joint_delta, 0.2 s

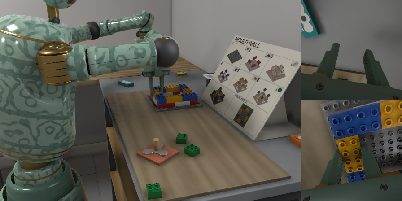R joints 109 14 -93 94 126 -106 31, 506 -12 55, 0 -1 -100, 99 -13 0, 30. L joints 106 49 -80 91 134 -124 -12, 574 284 111, 0 -1 -100, 99 -14 1, 41. Torso joints 185. Base. Camera 63 -1149 459, 32 88 -34, 93 -35 -3

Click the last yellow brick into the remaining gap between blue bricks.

R499500498500501500499471 L503500500500502498501500 B500500500
